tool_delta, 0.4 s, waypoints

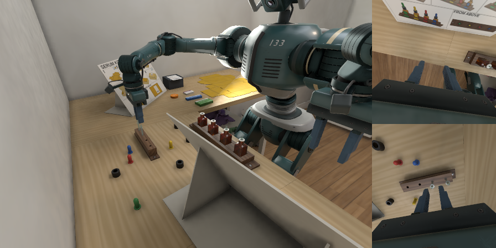R -199 342 664, 0 100 0, -49 0 87, 24. L 294 260 326, -1 100 -1, -49 0 87, 47. Base. Camera 454, -2 49 87, 100 4 0

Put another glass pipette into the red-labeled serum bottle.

R501494524500500501500 L500500500500500501500 B499500500
